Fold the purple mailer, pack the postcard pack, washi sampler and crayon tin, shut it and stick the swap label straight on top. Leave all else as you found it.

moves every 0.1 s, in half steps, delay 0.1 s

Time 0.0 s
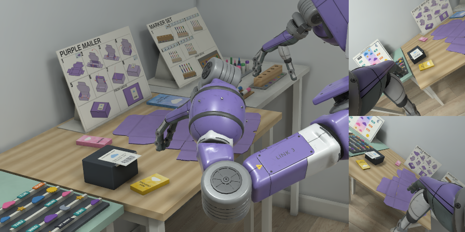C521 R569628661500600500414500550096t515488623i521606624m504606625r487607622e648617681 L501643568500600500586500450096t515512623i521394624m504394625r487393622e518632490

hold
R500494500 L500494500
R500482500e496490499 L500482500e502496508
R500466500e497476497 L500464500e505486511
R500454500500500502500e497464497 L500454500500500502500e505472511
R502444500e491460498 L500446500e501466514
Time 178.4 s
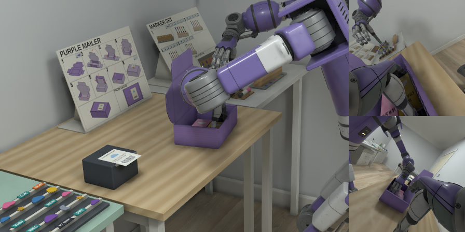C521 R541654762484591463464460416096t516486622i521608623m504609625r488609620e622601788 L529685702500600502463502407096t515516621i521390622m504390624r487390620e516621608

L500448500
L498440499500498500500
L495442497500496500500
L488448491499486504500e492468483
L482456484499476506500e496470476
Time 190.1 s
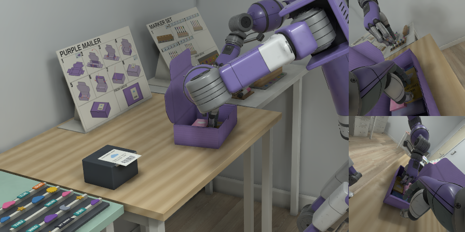C521 R541659738494600504445500416025t515527625i524567625m506567625r490540566e620601788 L523681698493600502484501401021t516471624i524435625m506435625r490460566e517618601

L498438492500502500500t500501500
R502500500 L493424481504504499500t501496499i499506499
L485434452509506494500t501495499i498510498
L473456420514510489500i499509499
R491506480 L458470401518514488500
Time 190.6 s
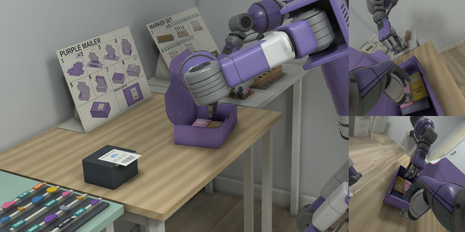C521 R541659738494600504445500416025t515527625i524567625m506567625r490540566e621601788 L522668695494600503482502402028t515474625i525428627m506435625r490460566e516611594

R478512452 L450474401520514487500i500502500
R468516436 L435480415522512489500
R467518432 L416484430524508490500
R467518430 L403486439524506490500
R467518430 L399488446524506490500
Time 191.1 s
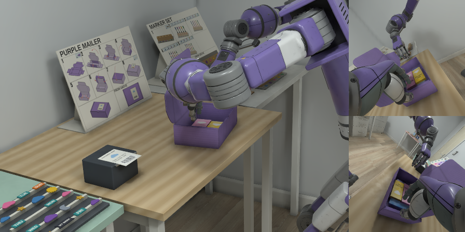C521 R535662725495600504445500416025t515527625i524567625m506567625r490540566e610607786 L506660670506597523472524407022t515472624i524434626m506435625r490460566e527606573

R471524437 L398490452525504492500e485518524
R475534446500498500500e449526477 L399492454525504492500e476516539
R483546465 L426494466518504496500
R492558485 L468498485508502498500
R500560498
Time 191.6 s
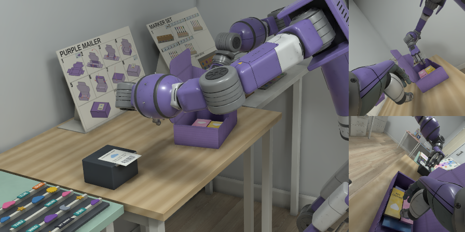C521 R527670710495600504446500416025t515527625i524567625m506567625r490540566e595615780 L481656658515589544471547416022t515472624i524434626m506435625r490460566e523611579

R502548500 L502500501
R500536500
R500530500
R500520500
hold
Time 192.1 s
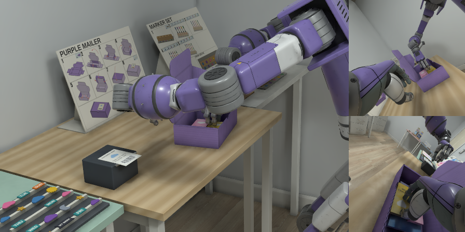C521 R527681709494600503446500416025t515526625i524565625m506567625r490540566e595620777 L480656657515588544471547417022t515472624i524434626m506435625r490460566e523611580

R503520503i500502501
hold
Rt500502500i500503501
hold
Ri500504501
L497500503
Ri500504501
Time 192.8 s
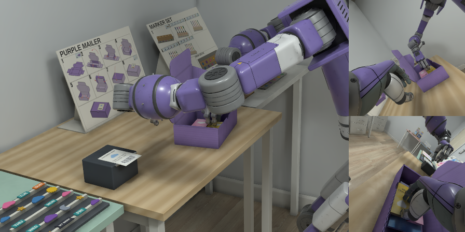C521 R527681709494600503446500416025t515526625i523565625m506567625r490540566e595620777 L480656657515588544471547416022t515472624i524434626m506435625r490460566e523611580

Rt501502500
Rt501503500i500505501
hold
L492502508
Ri501505501 L474506537504500499500
Rt501502499 L463510562506500499500
L484518561
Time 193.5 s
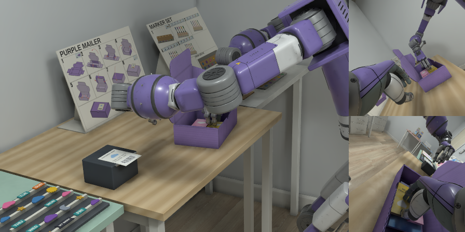C521 R527681709494600503446500416025t515527625i523566625m506567625r490540566e595620777 L479656659515588545471547417022t515472624i524434626m506435625r490460566e521612584

L510524549502498500500
Ri500505502 L524526540
Rt500504499i500501500m500498499r500500499 L526524533
Rt501509498i500498499m500495498r500500497 L529518518e509504488
Rt501514497i499496499m500494498 L533514502500500502500e514498472
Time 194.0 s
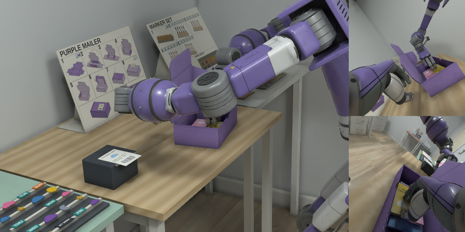C521 R527681709494600503446499416025t515526624i524565625m506566625r490540566e595620777 L480662674516587547472550418022t515472624i524434626m506435625r490460566e520617591

Rt502516496i499494499m500494498r500500497 L539504491503496505500
Rt502512497i499494500r500500497 L545498491504494507500
Rt499488503i501506502m500506502r500500503 L549492499507490511500
Ri502511504 L549492507508488517500
Rt498484504i502514504 L550492513509486520500i500499500
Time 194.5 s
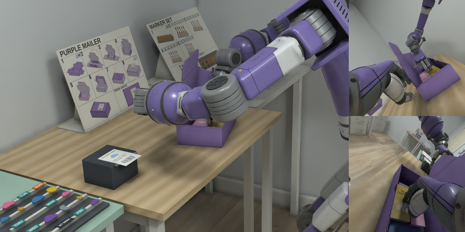C521 R527682709494600503446499416001t517542620i522557622m506559623r490540562e595621777 L490663673510586549473550418021t515472624i524435626m506435625r490460566e526617579

Rt499485504i502515505m500504502 L548492521511486522500i501497500
Rt499485503i502516504m500504501 L540492530510484524500i501495500
Rt499485503i502516504m500503501 L527490537508482527500
Rt499486502i502517503 L512488542509482529500i501493501e500496498
Rt499488502i502516503m500499500 L503488549508486527500i501495501m501496501e486494511
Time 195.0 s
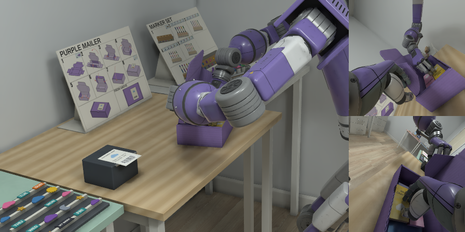C521 R527681709494600503446499416022t515529624i523562624m506568625r490540566e595620777 L500660679481581556475551418019t515472624i523436624m506438625r490460566e534616570

Ri502516503 L497490550504492518500m501495501
Rt500494501i502515502 L491498547502496508500i500501500m501493501
Rt500496501 L484504545i499503500m501491502
Rt500498501 L485506532m501492502
Rt500498501 L505504505m501493502
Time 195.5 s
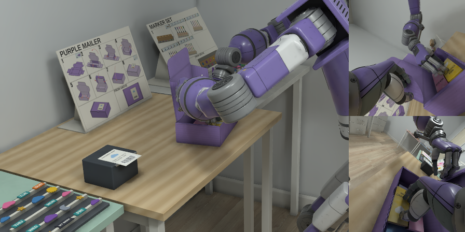C521 R527681709494600503446499416031t514522625i524567626m506567625r490540566e595620777 L499658690466574558475552418021t515472624i524433625m506437624r490460566e528615576

Rt500499500 L528502481
Rt501500500i501510501 L537500465498502499500m500496502
Ri501509501 L533500455495502495500
Rt501501500i501508501 L519496442489506486500m499500500
Rt501502500i501507501 L502490432483512479500m499501500
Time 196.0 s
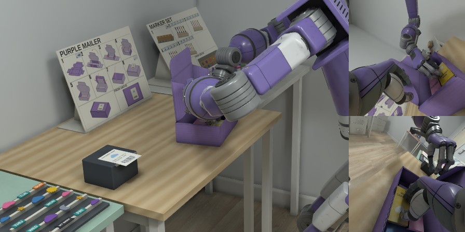C521 R527681709494600503446499416031t514523625i524570626m506567625r490540566e595620777 L505658687467575557474551418024t515472624i523435625m507430626r490460566e531612570

Rt501503500i501506501 L491486426478514476500m500503499
Ri501505501 L481476430476514475500m500503499e506456480
Rt501504499i501504501 L475446455476510475500m500503499e489454496
Rt502505499 L470418478476506477500e478458509
Ri501503501 L466404494475502481500e468462522
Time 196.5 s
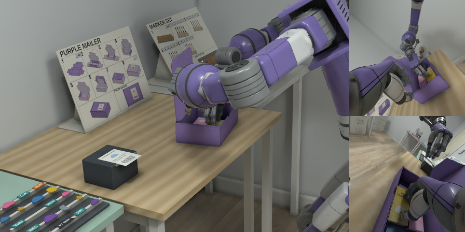C521 R527681709494600503446499416031t514523625i524571626m506567625r490540566e595620777 L505651667490590543475539411022t515472624i523435625m506434625r490460566e534601563

Rt502505499i501503501 L464398504475502483500e459462534
Ri501502501 L465408527478502487500
L466414549479500491500
Ri500502501 L470430573483500496500
Rt499499501 L474444590487500499500
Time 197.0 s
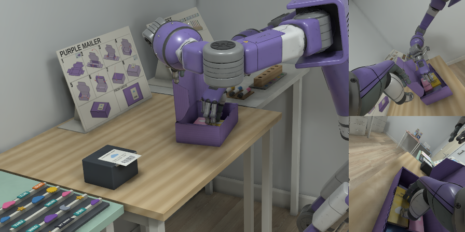C521 R526681709493600502446498416024t516529624i524568626m506567625r490540566e596620778 L496626671504597523478523405022t515472624i523435625m506434625r490460566e522592575

Ri500502501 L477452596490500502500
Rt499498501 L479458587491500504500e463462589
Rt499497501i501501501 L487478550
hold
Rt498496501
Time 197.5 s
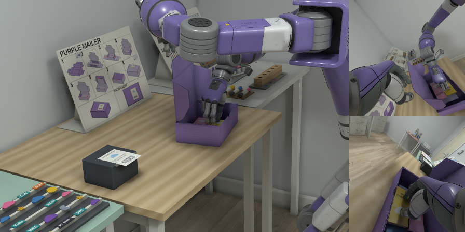C521 R527681709493600502446498416023t516530624i524568626m506567625r490540566e596620777 L491614692503599513477513403022t515472624i523435625m506434625r490460566e511584597

Rt498495500i501501500
R508516506i501501500 L499500506498500499500t500504500i500496500m500496500
R516494507t498495500 L500502518489504490500t500509500i500491500m500491500
R527468512498498499500 L501502529481508482500
R535448535488494501500t500501500i500499500 L504502534479510480500
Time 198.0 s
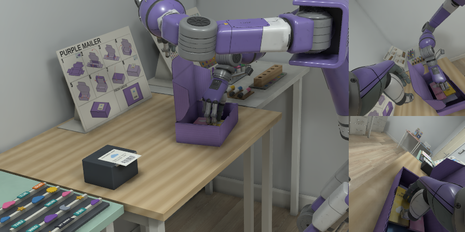C521 R528681709494600503446500416028t514525624i524569626m506567625r490540566e596620778 L491614693506599510477511403030t515476624i523430625m506430625r490460566e510583601

R542448558482490502500i499498500 L506502534477510481500
R543456570478486503500t501502500 L506502534477510481500
R541470570474484504500 L504502534477510481500
R537490569473486506500 L504504534477510481500
R530506567474486510500 L504504534477510481500
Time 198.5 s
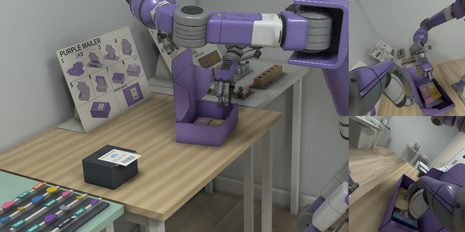C521 R538669721492599488453486413026t515526624i524567626m506567625r490540566e615609786 L493614701523597490469497405040t515481624i523426625m506425625r490460566e508580624

R523516552480488509500 L503504532477510483500
R517522535485492506500 L505508530480510484500
R508528519 L506518517489506490500
R503528505 L505528503
R500516498500500500500 L506528492501500506500
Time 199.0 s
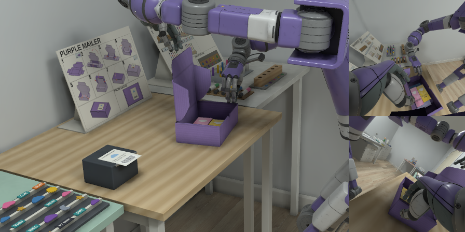C521 R545673735487594468464466413026t515526624i524567626m506567625r490540566e623610786 L495616709537587468458485410040t515481624i523426625m506425625r490460566e514580650

Ri500500499 L517524492503500512500e479504439
Re494498501 L527514492506500517500
L532506488508500519500
L534502488508498519500
Rm500499502 L534504488507498521500
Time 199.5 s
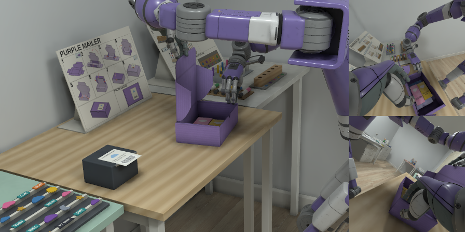C521 R544673735486594468465465413026t515526624i524567625m506567624r490540566e623610786 L501621706527592471460484410040t515481624i523426625m506426625r490460566e509581635

Ri500499500 L534506488507500521500
L534506488509500520500
L534506488509500520500
L532508488509500520500
Rm500499502 L526510490510500526500i501500500e504480458
